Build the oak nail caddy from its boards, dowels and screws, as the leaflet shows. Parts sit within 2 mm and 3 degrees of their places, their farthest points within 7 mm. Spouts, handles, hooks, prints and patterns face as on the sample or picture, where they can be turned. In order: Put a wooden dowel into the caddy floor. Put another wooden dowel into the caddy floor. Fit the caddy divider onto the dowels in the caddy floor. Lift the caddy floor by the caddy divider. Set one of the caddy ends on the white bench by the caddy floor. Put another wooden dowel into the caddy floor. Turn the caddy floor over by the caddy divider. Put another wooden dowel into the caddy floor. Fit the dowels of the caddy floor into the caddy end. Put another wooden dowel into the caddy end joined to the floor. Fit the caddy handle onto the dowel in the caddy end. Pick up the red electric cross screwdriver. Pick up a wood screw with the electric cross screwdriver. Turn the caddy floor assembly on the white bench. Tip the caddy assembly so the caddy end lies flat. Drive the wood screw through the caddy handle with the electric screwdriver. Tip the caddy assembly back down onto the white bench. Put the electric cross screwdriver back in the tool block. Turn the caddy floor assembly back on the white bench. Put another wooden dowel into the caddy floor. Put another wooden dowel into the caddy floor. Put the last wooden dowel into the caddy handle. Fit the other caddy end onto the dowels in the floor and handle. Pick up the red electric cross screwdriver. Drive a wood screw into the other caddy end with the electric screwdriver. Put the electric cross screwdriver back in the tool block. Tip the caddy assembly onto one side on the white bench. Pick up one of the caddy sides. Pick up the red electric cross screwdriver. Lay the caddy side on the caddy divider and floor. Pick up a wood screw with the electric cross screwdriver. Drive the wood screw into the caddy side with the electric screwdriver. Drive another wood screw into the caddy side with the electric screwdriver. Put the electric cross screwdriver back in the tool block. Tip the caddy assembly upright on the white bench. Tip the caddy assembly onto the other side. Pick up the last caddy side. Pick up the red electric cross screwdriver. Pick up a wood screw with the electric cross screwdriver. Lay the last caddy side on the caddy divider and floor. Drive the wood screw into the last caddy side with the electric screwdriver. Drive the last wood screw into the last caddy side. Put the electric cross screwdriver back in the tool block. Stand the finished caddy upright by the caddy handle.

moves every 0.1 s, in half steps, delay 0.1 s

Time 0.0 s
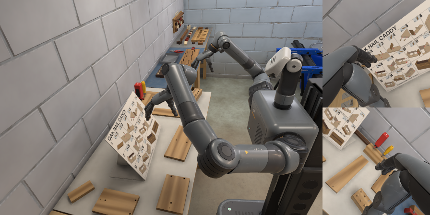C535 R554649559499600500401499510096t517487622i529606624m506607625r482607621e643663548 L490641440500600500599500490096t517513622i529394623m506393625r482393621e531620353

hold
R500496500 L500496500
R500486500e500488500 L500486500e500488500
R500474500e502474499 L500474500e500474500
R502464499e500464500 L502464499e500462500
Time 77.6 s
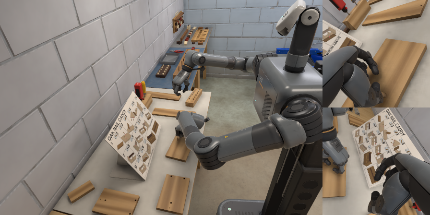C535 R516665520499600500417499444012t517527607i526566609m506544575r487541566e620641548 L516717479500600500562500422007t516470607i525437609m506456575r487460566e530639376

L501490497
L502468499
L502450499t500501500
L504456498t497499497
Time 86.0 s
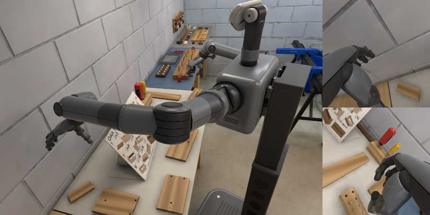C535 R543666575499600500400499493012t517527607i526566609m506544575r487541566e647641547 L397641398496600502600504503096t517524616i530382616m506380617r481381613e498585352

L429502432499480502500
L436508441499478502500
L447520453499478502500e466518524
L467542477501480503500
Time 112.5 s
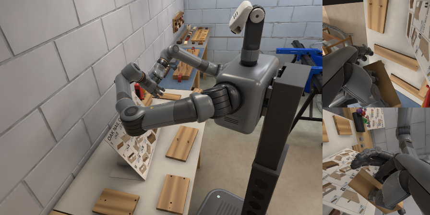C535 R474649519435574482505481402009t517530623i524557624m506555625r487554620e581652550 L470650518494550586423442528096t517531610i531376611m506375613r480375609e468619401

L501494489
L502488481
L504480466
L505472452
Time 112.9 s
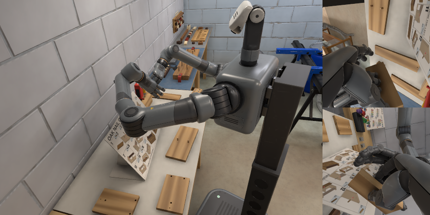C535 R474649519435574482505481402009t517530623i524557624m506555625r487554620e581652550 L470648515494550586423442528096t517531610i531376611m506375613r480375609e468618399

L501466438
L494466427
R506504492500502498500 L486470419
R515514484499502494500 L477476413
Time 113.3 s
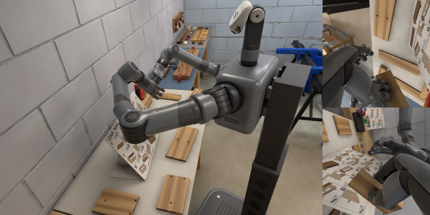C535 R475649519436574482504480402009t517530623i524557624m506555625r487554620e582653550 L469641498493550586423442528096t517531610i531376611m506375613r480375609e471613382

R528528471499504488500 L469480409
R539542457499506480500e529512501 L465482408
R547550447498508476500r500495498 L463482408
R552554444498508474500 L463482408
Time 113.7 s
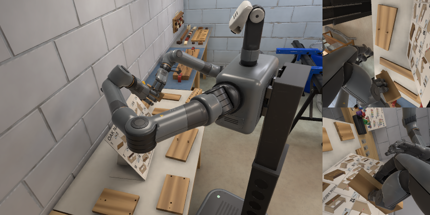C535 R482658510445582484497479402009t517530623i524557624m506555625r487554620e588655550 L462637478494550586423442528096t517531610i531376611m506375613r480375609e479606366

R555558441498508474500 L463484408
R555560441497508472500 L463484408
R555560441497508472500 L464484414
R554558441498508474500 L469486425
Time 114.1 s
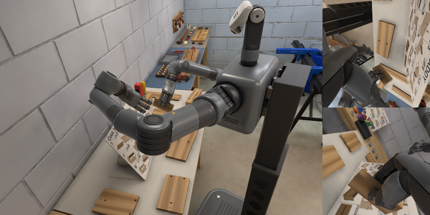C535 R495672497463592485486479403009t517530623i524557624m506555625r487554621e595660548 L454633457494550586423442528096t517531610i531376611m506375613r480375609e490595355

R554558441498508474500 L478490446
R554560441497508472500 L486494466
R552560444497510472500 L492498483
R549558447498508474500
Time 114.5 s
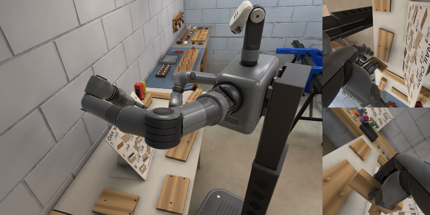C535 R507685484481597486475481405009t517530623i524557624m506555625r487554621e600664544 L450631449494550586424442528096t517531610i531376611m506375613r480375609e495589353

R542556453499506478500
R533556465498504484500
R519550479500504492500
R508542492499502496500
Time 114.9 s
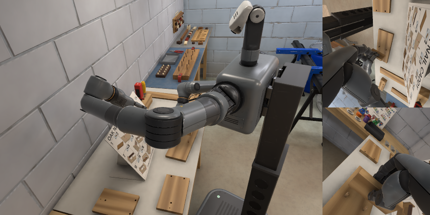C535 R515698476493599485469484406009t517530623i524557624m506555625r487554621e604668541 L450631449494550586424442528096t517531610i531376611m506375613r480375609e495589353

R501528498 L500500500
R502518500
R500508500
Rm500480488
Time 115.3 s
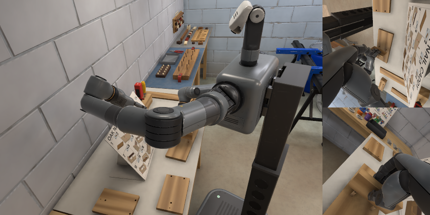C535 R515702476494599485469484406009t517530623i524557624m506555625r487554621e604668540 L450631449494550586424442528096t517531610i531376611m506375613r480375609e495589353

hold
hold
R500502500502500500500
R500504500504498499500
R500508498505496497500
